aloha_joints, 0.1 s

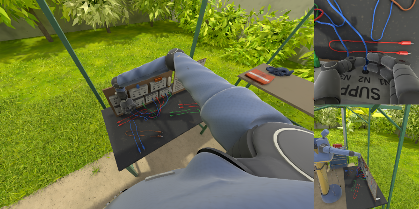R joints 84 16 -112 83 -68 -8 59, 809 -41 88, 6 -7 -100, -13 99 -8, 1, tips 0 -13 159, 15 9 161, -15 12 161. Torso joints 916. Base. Head -23 49. Camera 131 -35 909, 60 -26 -76, -40 -92 0
[1.463, 0.286, -1.962, 1.440, -1.186, -0.137, 1.038, 0.01, 0.000, -0.013, 0.159, 0.015, 0.009, 0.161, -0.015, 0.012, 0.161, 0.916, 0.000, 0.000, 0.000, -0.407, 0.851]

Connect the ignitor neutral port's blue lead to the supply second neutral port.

[1.480, 0.282, -1.980, 1.447, -1.175, -0.125, 1.049, 0.00, 0.000, 0.009, 0.143, 0.015, -0.009, 0.149, -0.015, -0.009, 0.148, 0.913, 0.000, 0.000, 0.000, -0.406, 0.851]
